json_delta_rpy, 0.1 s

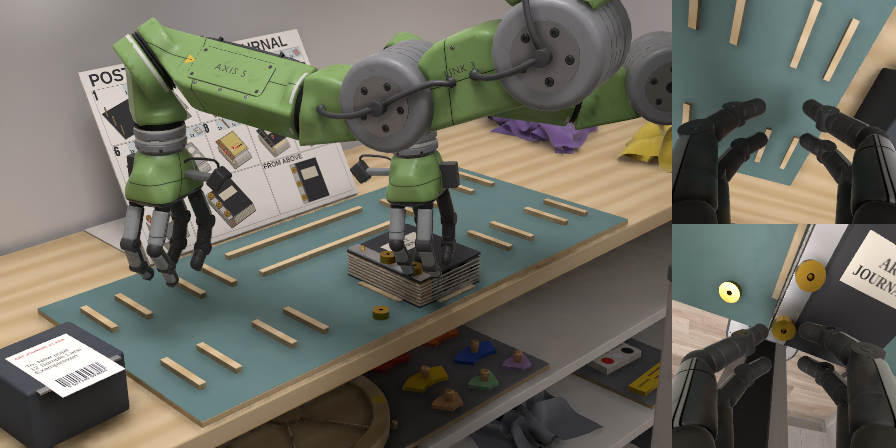R 328 40 70, -11 -5 -99, 40 -92 0, 27, tips 18 -21 146, 18 22 147, -18 21 147, -18 -21 146. L 481 330 110, 0 0 -100, -32 95 0, 32, tips 18 24 147, 18 -24 146, -18 -24 147, -18 24 146. Base. Camera -495 939 626, 69 -62 -38, -67 -74 -2

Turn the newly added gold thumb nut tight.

{"right": {"position": {"x": 0.5, "y": -0.5, "z": -2.4}}}
